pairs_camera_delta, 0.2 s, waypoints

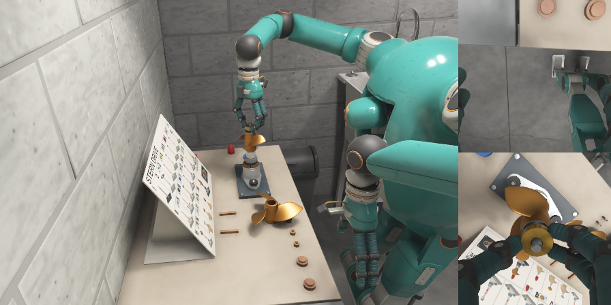R 62 -86 1091, 4 88 47, 75 28 -59, 22, tips 0 -19 145, 12 21 146, -12 19 146. L 259 209 735, 5 88 48, -5 -47 88, 126, tips 0 75 145, 12 -74 147, -12 -74 147. Base. Camera 1453, -5 -88 -47

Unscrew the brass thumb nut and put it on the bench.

R: position x=+2 y=+0 z=+0 rotation rx=-0.9 ry=-26.4 rz=-14.2 grip=-15 thumb thumb_x=+0 thumb_y=+17 thumb_z=-7 index index_x=+0 index_y=-15 index_z=-5 middle middle_x=+0 middle_y=-12 middle_z=-4 | L: position x=+1 y=+0 z=+0 | base forward=+0 left=+0 turn_left=+0.0
